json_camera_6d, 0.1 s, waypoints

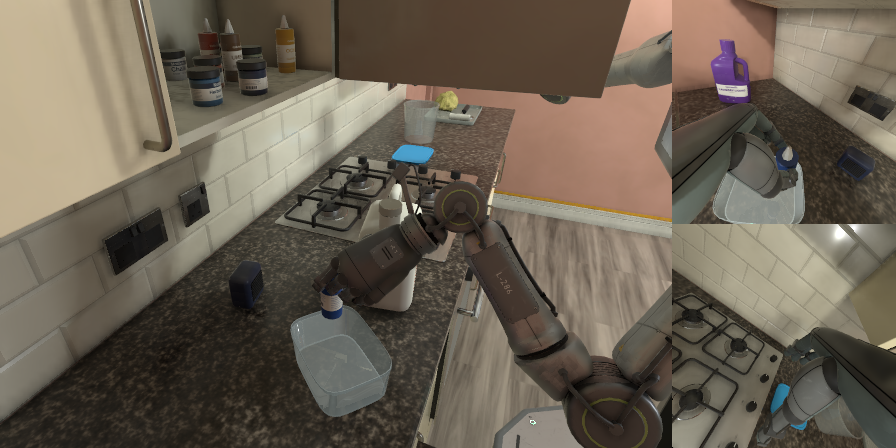R 324 -453 1341, 1 86 50, -91 -20 36, 114, tips 18 -13 147, 25 124 148, 5 125 149, -15 125 145, -33 123 122. L -7 95 710, -45 43 79, 71 -37 60, 18, tips 18 -30 147, 18 -79 149, 8 -54 75, -12 -51 66, -26 -50 60. Camera 624, -1 -86 -50
{"right": {"position": [0.324, -0.453, 1.341], "rotation": [-0.414, 0.461, -0.785, -0.910, -0.198, 0.364], "gripper": 0.114, "thumb": [0.018, -0.013, 0.147], "index": [0.025, 0.124, 0.148], "middle": [0.005, 0.125, 0.149], "ring": [-0.015, 0.125, 0.145], "little": [-0.033, 0.123, 0.122]}, "left": {"position": [-0.007, 0.095, 0.710], "rotation": [-0.546, -0.827, 0.138, 0.710, -0.368, 0.600], "gripper": 0.018, "thumb": [0.018, -0.030, 0.147], "index": [0.018, -0.079, 0.149], "middle": [0.008, -0.054, 0.075], "ring": [-0.012, -0.051, 0.066], "little": [-0.026, -0.050, 0.060]}}

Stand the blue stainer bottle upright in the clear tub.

{"right": {"position": [0.324, -0.453, 1.341], "rotation": [-0.413, 0.462, -0.785, -0.911, -0.199, 0.362], "gripper": 0.114, "thumb": [0.018, -0.013, 0.147], "index": [0.025, 0.124, 0.148], "middle": [0.005, 0.125, 0.149], "ring": [-0.015, 0.125, 0.145], "little": [-0.033, 0.123, 0.122]}, "left": {"position": [-0.006, 0.115, 0.717], "rotation": [-0.549, -0.825, 0.136, 0.704, -0.369, 0.606], "gripper": 0.004, "thumb": [0.019, -0.043, 0.144], "index": [0.020, -0.067, 0.146], "middle": [0.008, -0.053, 0.076], "ring": [-0.012, -0.051, 0.066], "little": [-0.025, -0.049, 0.061]}}
